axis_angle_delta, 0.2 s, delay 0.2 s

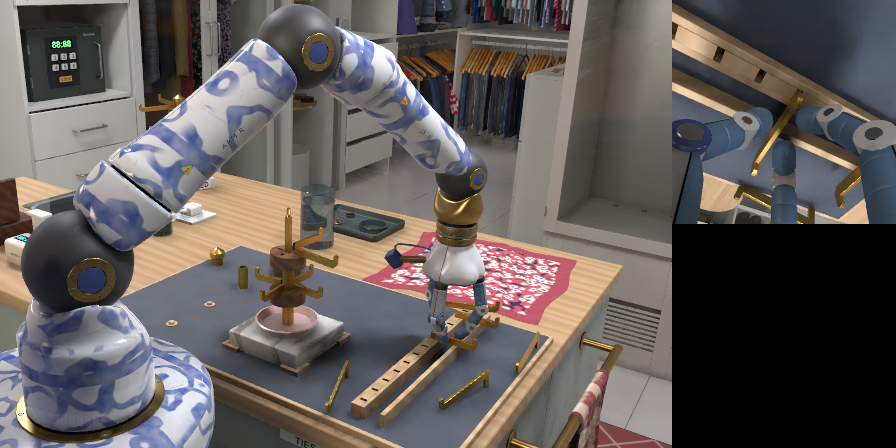R 549 -218 54, 1 0 -100, 100 -1 1, 20, tips 0 -18 146, 16 9 147, -15 9 146. Base. Camera -376 -604 572, 79 51 -34, 55 -83 3

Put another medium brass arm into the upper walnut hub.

position: 0.0 0.0 -0.6; rotation: -0.46 -0.88 -0.14 0.1; gripper: 1.7; thumb: 0.0 0.3 0.0; index: -0.3 -0.2 0.0; middle: 0.2 -0.1 0.0
base: 0.0 0.0 0.0
